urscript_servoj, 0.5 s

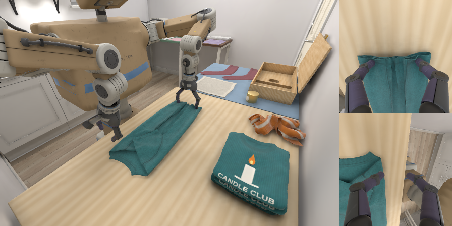R joints 114 31 -112 131 -66 30 9, 205 -211 77, -41 0 -91, -91 0 41, 50, tips 0 -34 146, 0 33 147. L joints 108 29 -117 126 -67 0 4, 309 217 18, 0 0 -100, 100 0 0, 94, tips 0 55 146, 0 -56 146. Torso joints 428. Base. Camera 651 -436 468, -48 67 -57, 82 57 -1
servoj([1.9836, 0.5338, -1.9550, 2.2820, -1.1595, 0.5318, 0.1570]) # right
rq_move(153) # right
set_thumb([0.000, -0.034, 0.146]) # right
set_index([0.000, 0.033, 0.147]) # right
servoj([1.8936, 0.5142, -2.0376, 2.2053, -1.1645, 0.0080, 0.0686]) # left
rq_move(65) # left
set_thumb([0.000, 0.055, 0.146]) # left
set_index([0.000, -0.056, 0.146]) # left
set_torso([0.428])
set_base([0.000, 0.000, 0.0000])

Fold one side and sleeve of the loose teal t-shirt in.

rq_move(154) # right
servoj([1.8901, 0.5137, -2.0394, 2.2058, -1.1631, 0.0018, 0.0691]) # left
rq_move(36) # left
set_thumb([0.000, 0.063, 0.146]) # left
set_index([0.000, -0.063, 0.146]) # left
